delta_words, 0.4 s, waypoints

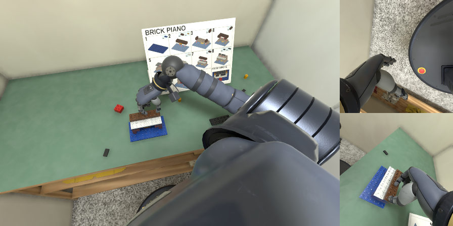R -84 550 352, 3 100 -4, -98 2 -22, 25, tips 15 14 125, 15 63 125, 7 46 62, -10 42 56, -22 42 51. L -185 976 -266, 65 66 -38, 69 -72 -8, 96, tips 15 12 123, 21 -106 124, 4 -106 125, -13 -107 122, -28 -104 102. Base. Head -43 58. Camera 1436, 0 85 53, 100 0 0

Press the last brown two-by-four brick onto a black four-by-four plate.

R right 4 down 16 tipright 3 close 15t501517498i502487496m500500500r500499501l500500500 L up 1 away 1 tipaway 0 B500500500
